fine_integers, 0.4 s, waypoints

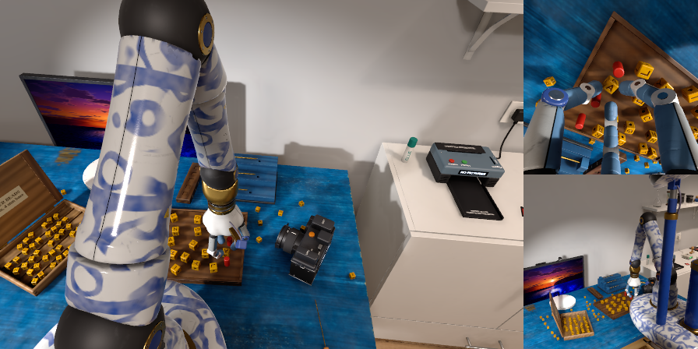R 386 -63 53, 0 0 -100, -9 100 0, 25, tips 0 -21 147, 18 10 147, -18 10 147. Base. Camera -78 -167 731, 73 3 -68, 7 -100 3
38582,-6317,5320,1342,-31383,16,2514,0,-2075,14690,1766,1034,14668,-1769,1036,14670,0,0,0

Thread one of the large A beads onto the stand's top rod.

38549,-6263,3506,1341,-31381,17,2549,0,-2084,14643,1787,1054,14678,-1785,1054,14678,-5,-2,0
